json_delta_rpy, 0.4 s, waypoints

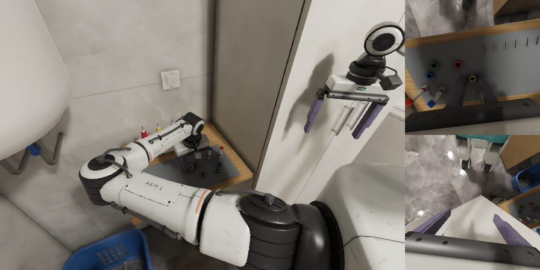R 441 7 270, 0 0 -100, 0 100 0, 128. L 426 463 17, 14 10 -98, -59 81 0, 38. Base. Camera -83 301 631, 75 16 -64, 21 -98 0

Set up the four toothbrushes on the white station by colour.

{"right": {"position": {"x": -0.1, "y": 0.0, "z": 0.1}}, "left": {"position": {"x": -0.4, "y": 0.2, "z": -1.5}, "rotation": {"roll": 0.1, "pitch": -0.1, "yaw": 0.1}, "grip": 0.12}, "base": {"forward": -0.1, "left": 0.0, "turn_left": 0.0}}
